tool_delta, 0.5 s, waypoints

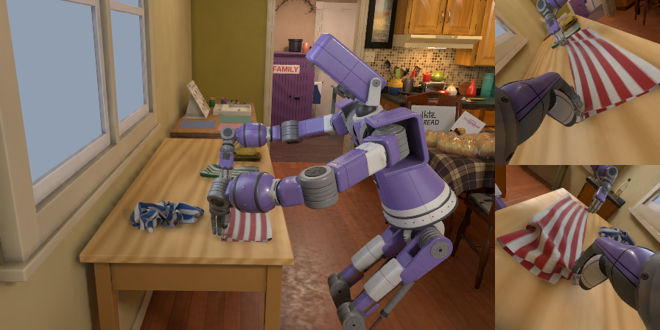R -70 626 1705, 0 100 -6, -9 -6 -99, 2, tips 16 41 122, 21 58 124, 5 59 124, -12 58 122. L -66 627 1228, 0 100 4, 13 4 -99, 12, tips 15 -33 125, 21 -59 125, 4 -60 125, -13 -60 121. Base. Camera 1450, 1 30 95, 100 -2 0

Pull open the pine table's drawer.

R497482497500500500526t499482502i500513501m499512501r500513500 L498516498500500500512t500507500i500492500m500492500r500492500 B500500500
